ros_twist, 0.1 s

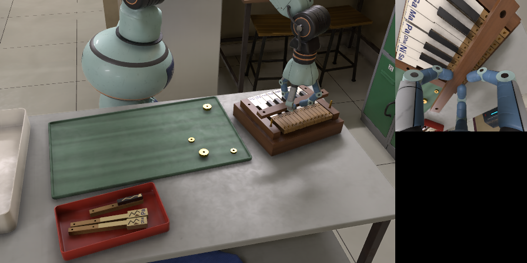R 442 -394 117, 0 0 -100, 52 -85 0, 26, tips 0 -24 132, 16 11 132, -16 11 132. Base. Camera 192 -1398 818, -2 78 -63, 100 4 1

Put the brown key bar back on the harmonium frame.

twist: {linear: {x: 0.072, y: 0.003, z: -0.018}, angular: {x: 0.00, y: 0.08, z: -0.14}}
gripper: {position: 0.011}
thumb: {thumb_x: 0.000, thumb_y: 0.000, thumb_z: 0.000}
index: {index_x: 0.000, index_y: 0.000, index_z: 0.000}
middle: {middle_x: 0.000, middle_y: 0.000, middle_z: 0.000}
cmd_vel: {linear: {x: 0.000, y: 0.000}, angular: {z: 0.00}}
